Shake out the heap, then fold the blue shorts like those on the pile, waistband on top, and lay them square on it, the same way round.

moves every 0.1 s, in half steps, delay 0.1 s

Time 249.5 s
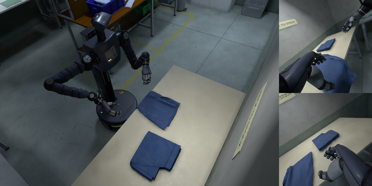C550 R442792453584549524521512403050t515514624i521579625m504579625r487580622l473582610e321742477 L492797528488593464485534593080t515501624i521406626m504406625r487405622l473408608e469823610

R504496502
hold
hold
R500500500498500500500i500501500m500501500l500501500
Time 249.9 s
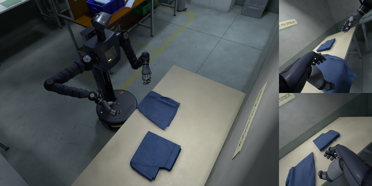C550 R442791453585547524521513403050t515514624i521579625m504579625r487580622l473582610e321743477 L492797528488593464485534593080t515501624i521406626m504406625r487405622l473408608e469823610

R498502498488500503500t500499500r500501500 L500500504492500497500
R500504496479502506500t500498500i500502500m500502500r500502500l500502500 L499500510486500495500t500501500i500499500m500499500r500499500l499496498
R501504492475502508500 L499502514485500493500
R501504490473502506500t500498500i500502500m500502500r500502500l500502500 L499502514485500493500i500499500
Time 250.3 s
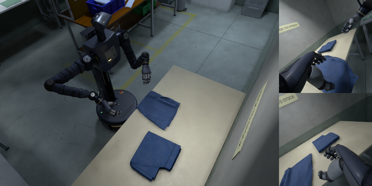C550 R442792452583552519519504402052t515513624i521580625m504581625r487581622l473583610e322743477 L492797529491590458486541590081t515501624i521405626m503405625r487405622l473408608e467824612

R501508488473502506500 L499502514485498493500
R501510486473502508500t500498500i500502500m500502500r500502500l500502500 L499500514483498493500t500501500i500499500m501499500r501499500l499496498
R501512486473504508500 L499500514483500493500
R501512486473504506500t500498500i500502500m500502500r500502500l500501500 L501502516485500493500i500499500m500499500r500499500l499495498
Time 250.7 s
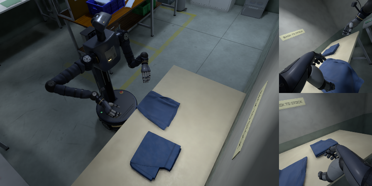C550 R442794449580559506518484403056t515511624i521582625m504583625r487583622l473586610e323744475 L491797532496585447488553584083t515502624i521404626m504404625r488404622l473407608e460827619

R501510484473502506500 L500502518484500495500
R501512484475502508500t500498500i500502500m500502500r500502500l500501500 L500502518484500495500t500501500m500499500r500499500
R501512486475502508500 L500502518485500493500e478504544
R501512486473502508500t500498500i500502500m500502500r500502500l500502500 L500502520485498493500i500499500m500499500r500499500e486502553
